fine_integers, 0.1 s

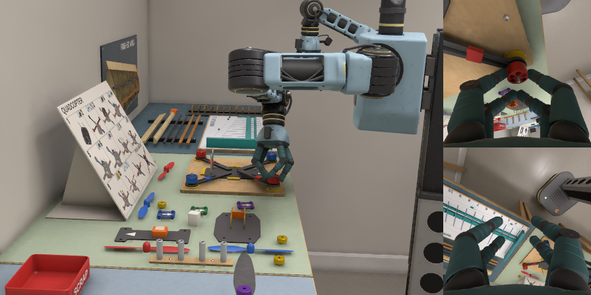R 325 -423 254, 0 0 -100, -70 71 0, 42, tips 19 -29 131, 19 29 131, -19 29 131, -19 -29 131. L 317 120 53, -9 43 -90, -98 13 16, 26, tips 18 21 131, 19 -21 131, -19 -6 126, -19 6 126. Base. Camera 9 1534 509, 29 -92 -26, -95 -31 2
32537,-42315,25432,-11909,29047,-24,4195,1858,-2915,13060,1857,2899,13136,-1857,2900,13136,-1857,-2895,13137,31728,11955,5324,-18594,21887,5787,2607,1836,2116,13085,1857,-2111,13116,-1857,-576,12639,-1857,581,12632,0,0,0

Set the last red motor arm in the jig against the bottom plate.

32551,-42358,25410,-11906,29046,-11,4200,1858,-2990,13116,1857,2935,13141,-1857,2935,13141,-1857,-2932,13142,31741,11889,4628,-18608,21887,5769,1100,1838,616,12624,1857,806,11735,-1857,374,12153,-1857,-367,12148,22,8,0
